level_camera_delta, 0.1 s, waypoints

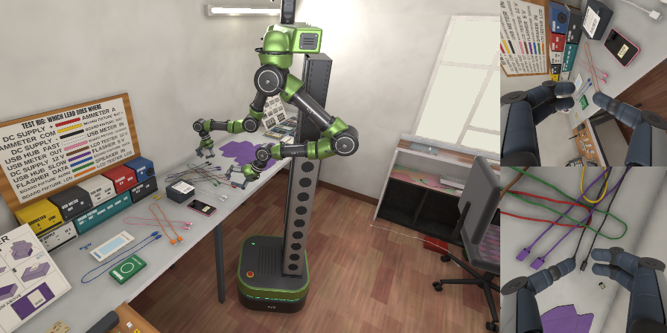R -298 877 1614, -24 97 8, -92 -26 31, 20, tips 0 -19 129, 12 18 131, -12 18 131. L -89 718 1092, -89 45 7, 45 89 -3, 23, tips 0 21 129, 12 -19 130, -12 -19 130. Base. Camera 1757, 1 50 86, 100 -2 0

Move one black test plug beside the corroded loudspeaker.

R502514545493540487501t500500500i500500500m500500500 L500500500500499499501t500500500i500500500m500500500 B500500500
